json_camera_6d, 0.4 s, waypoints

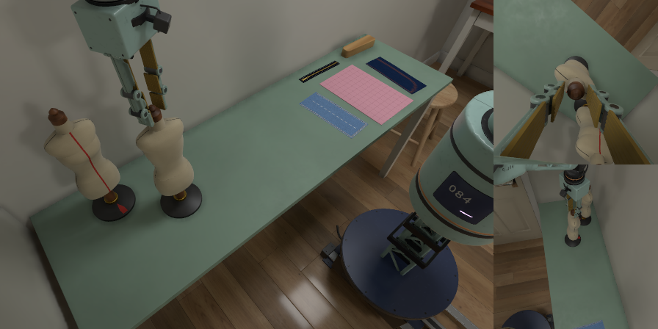R -209 -125 680, 0 61 79, -35 75 -57, 45. Camera 858, 0 -61 -80
{"arm": {"position": [-0.209, -0.125, 0.680], "rotation": [0.937, 0.276, -0.214, -0.349, 0.745, -0.568], "gripper": 0.045}}

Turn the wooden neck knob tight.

{"arm": {"position": [-0.209, -0.125, 0.680], "rotation": [0.950, -0.250, 0.187, 0.312, 0.755, -0.577], "gripper": 0.045}}
